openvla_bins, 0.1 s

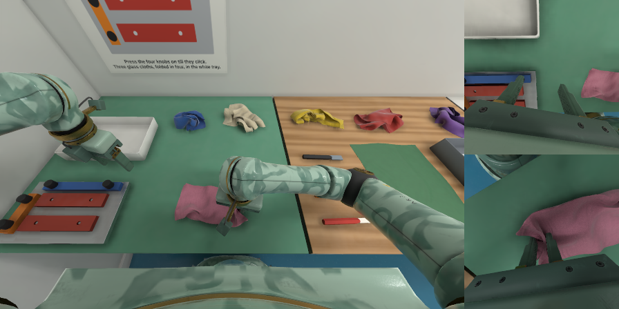R 16 163 470, -2 58 82, -98 -18 10, 19. L -324 25 432, 0 57 82, 97 20 -14, 70. Base. Head 0 55. Camera 1292, 0 -57 -82

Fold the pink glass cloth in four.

128 128 128 128 128 128 38 128 128 128 128 128 128 162 128 128 128 128 128
